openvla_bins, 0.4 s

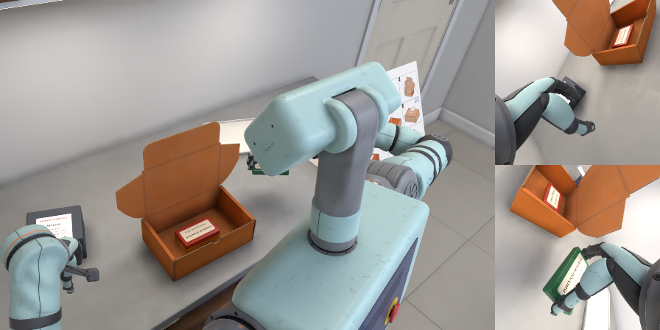R 61 3 1206, -7 63 77, -100 0 -9, 81, tips 14 -15 101, 18 93 102, 4 92 104. L -330 205 829, -10 77 63, 13 64 -76, 50, tips 12 -8 104, 18 -71 105, 4 -71 105. Base. Camera 1669, 10 -77 -63

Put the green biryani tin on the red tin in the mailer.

110 153 92 128 83 94 255 128 127 128 128 128 128 128 127 128 128 128 128 128 128 128 159 128 128 128 128 128 128 128 128 128 128 128 128
